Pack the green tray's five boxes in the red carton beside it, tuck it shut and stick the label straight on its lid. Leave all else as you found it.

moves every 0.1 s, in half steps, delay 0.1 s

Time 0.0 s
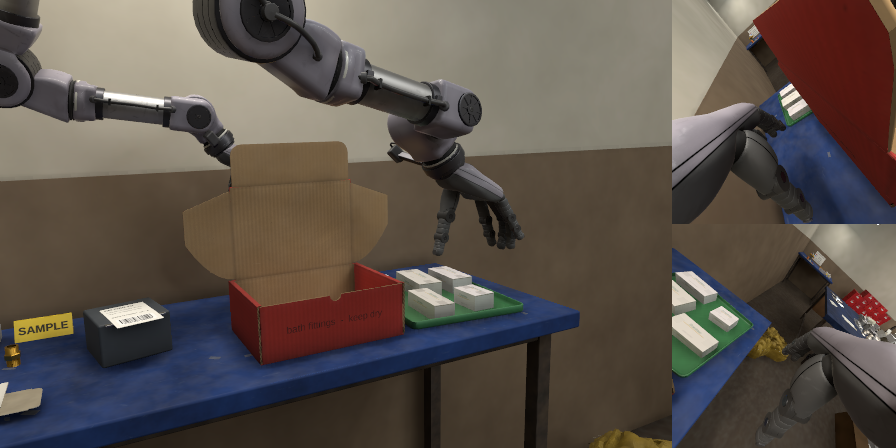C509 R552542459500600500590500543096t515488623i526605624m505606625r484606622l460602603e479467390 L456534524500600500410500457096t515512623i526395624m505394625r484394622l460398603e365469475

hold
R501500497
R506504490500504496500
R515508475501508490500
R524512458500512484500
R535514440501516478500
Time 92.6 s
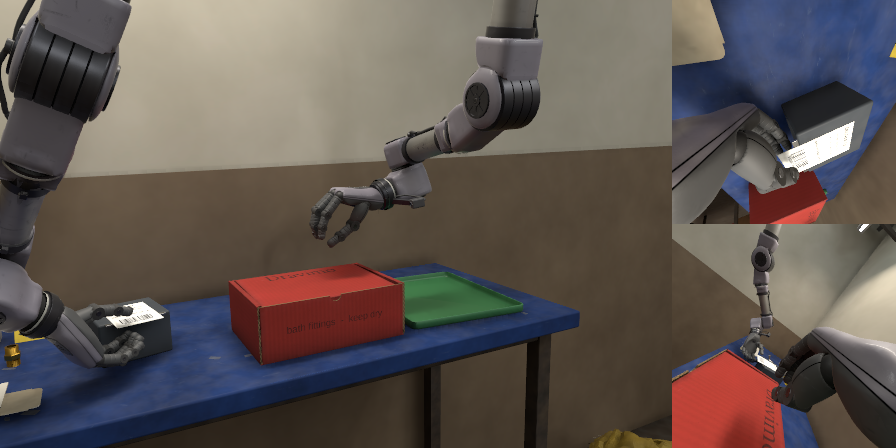C509 R494546501445579473429439466013t515533625i522561625m505561626r488561622l469562609e564486460 L412571457557500582500400500026t515474625i522433626m505433626r487433622l467431609e429478396

Lt500497500i500503500m500503500r500503500l500502500
Lt500494500i499506500m500506500r500505500l501505500
Lr500506500
Lt500494500i499506500m500506500r501506500l501505500
Lt500495500i499506500m500506500r501506500l501504500
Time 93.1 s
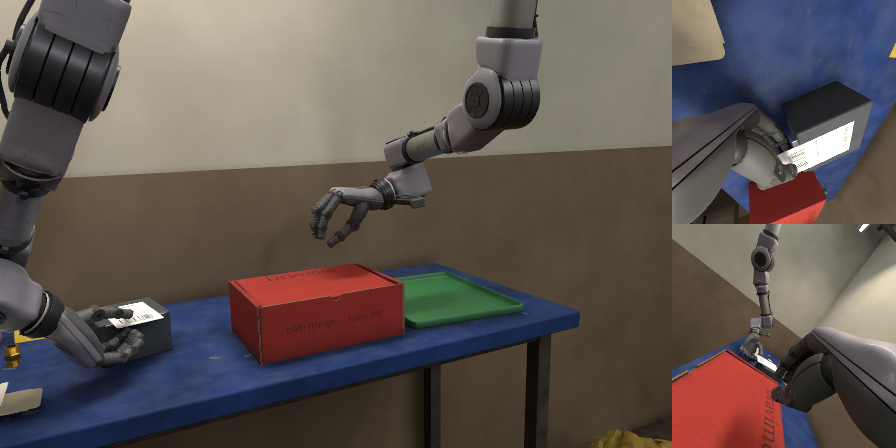C509 R494546501445579473429439466013t515533625i522561625m505561626r488561622l469562609e564486460 L412571457557500582500400500013t516467625i522439626m505439626r488439622l468437609e429479395

Lt499495500i499506500m500506500r501506500l501505500
Lt499495500i499507500m500506500r501506500l501505500
Lt500494500i499506500m500506500r501506500l501505500
L501498496t500494499l501505500
L507488490t501494498i500505498m500502499r501506499l501507500
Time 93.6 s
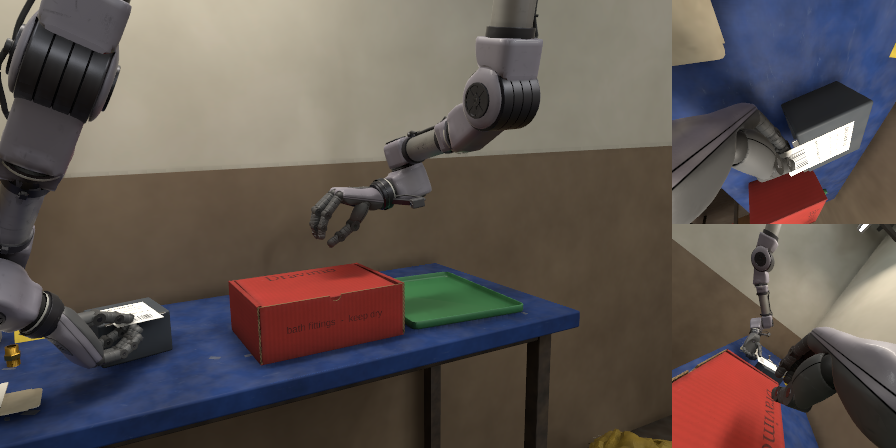C509 R494546502445579474429439466013t515533625i522561625m505561626r488561622l469562609e564486460 L412571457557500582500400500000t515461625i521447626m505448626r489448622l470444609e429479395

L516480480t501490496i499508497m500502498l502507500
L523478471
L517468476499502498500i500506498m500503498r500501500
L514444481495504495500m500504498
L521424485490506493500
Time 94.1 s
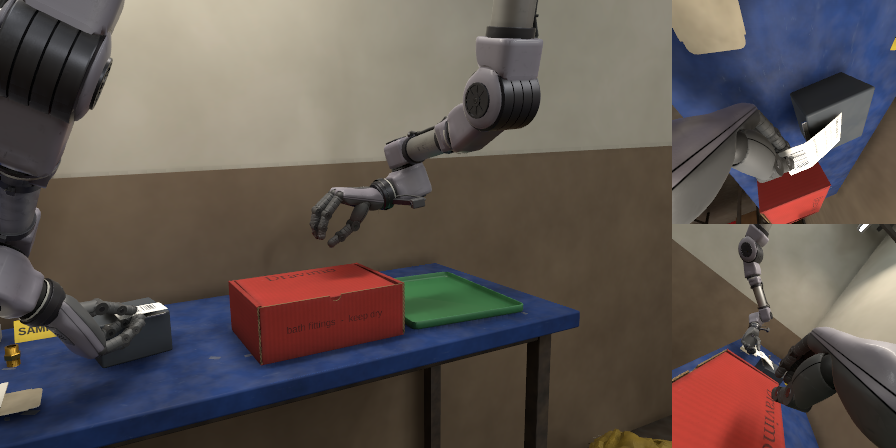C509 R495546502445579473429439466013t515533625i522561625m505561626r488561622l469562609e564486460 L416564452557501582499400502000t515459624i521448626m505448625r489453621l472451609e433479378

L542420499482508489500
L563428520481510486500
L583456536483510487500
L595478546487508488500
L598488549486508490500
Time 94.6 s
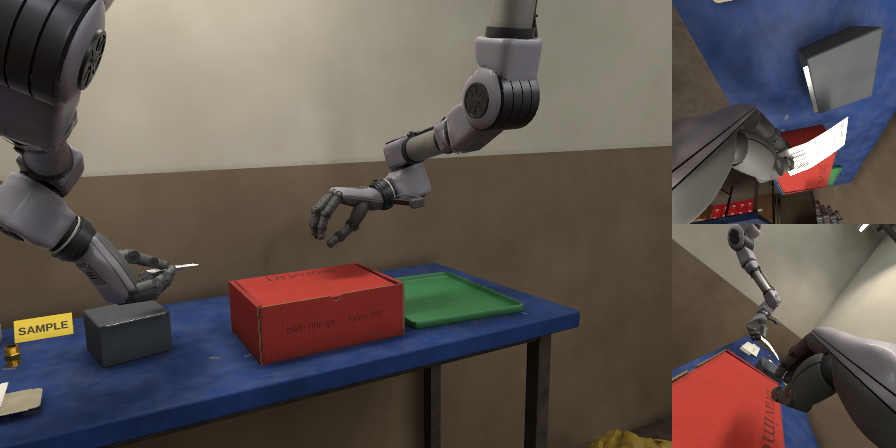C509 R494546501445579473429439466013t515533625i522561625m505561626r488561622l469562609e564486460 L432548455564508576490402518000t515460624i521449626m505448625r489453621l472451609e439476363

L597490548486508492500
L600492551486508490500
L602492550486508490500
L600490549486508492500
L595492548486508492500
